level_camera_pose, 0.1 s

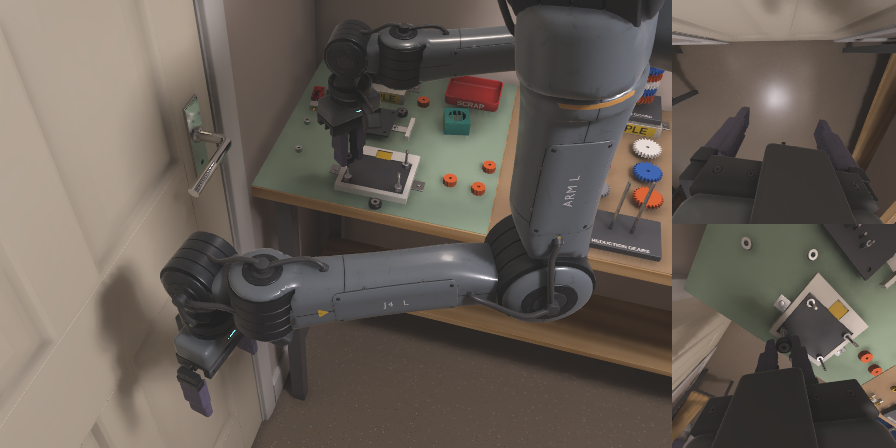R 21 778 909, 0 100 0, 84 0 54, 22. L -146 782 474, 0 100 0, 47 0 88, 94. Base. Camera 852, 0 72 69, 100 0 0
R505694477500600500584500554022 L463695369500600500547500588094 B500500500

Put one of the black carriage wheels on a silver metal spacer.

R505696477500600500584500554012
